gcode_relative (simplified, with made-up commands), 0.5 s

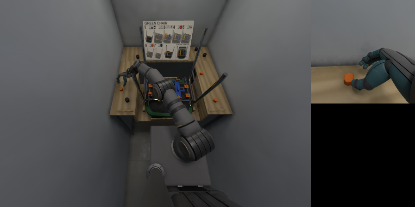R 521 424 193, -42 33 -84, 55 83 5, 39, tips 12 14 104, 20 65 105, 5 65 105. Base. Head 0 62. Camera 3 159 834, 47 0 -88, 0 -100 0

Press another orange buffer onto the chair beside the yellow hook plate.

G91 G1 X-15.6 Y7.8 Z-29.0 A0.0 B-0.8 C0.0 S38.2
M100 (thumb) -0.3 1.0 -0.2
M100 (index) 0.0 -1.5 0.0
M100 (middle) 0.1 -1.5 0.1
